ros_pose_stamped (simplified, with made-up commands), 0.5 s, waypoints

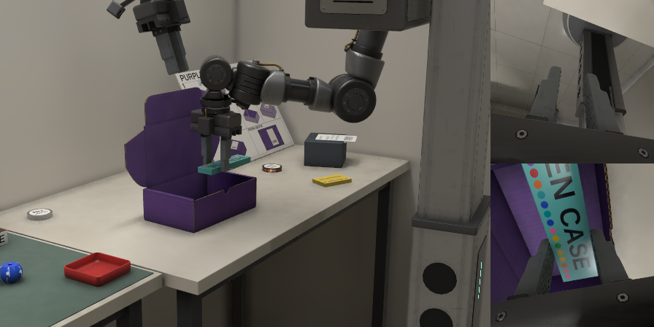R 420 -45 117, 0 0 -100, -98 19 0, 39. L 363 218 371, -31 0 -95, 0 -100 0, 25. Base. Camera -333 1409 540, 41 -88 -25, -91 -42 0
right_pose: {position: {x: 0.4201, y: -0.0455, z: 0.1167}, orientation: {x: -0.638, y: 0.770, z: 0.000, w: 0.001}}
right_gripper: {position: 0.0391}
left_pose: {position: {x: 0.3631, y: 0.2181, z: 0.3707}, orientation: {x: -0.988, y: 0.002, z: 0.157, w: 0.000}}
left_gripper: {position: 0.0250}
base: {forward: 0.0000, left: 0.0000, turn_left: 0.000}

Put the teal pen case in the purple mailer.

right_pose: {position: {x: 0.4368, y: -0.0114, z: 0.1037}, orientation: {x: -0.639, y: 0.770, z: 0.000, w: 0.001}}
right_gripper: {position: 0.0361}
left_pose: {position: {x: 0.3632, y: 0.2182, z: 0.3708}, orientation: {x: -0.988, y: 0.002, z: 0.157, w: 0.001}}
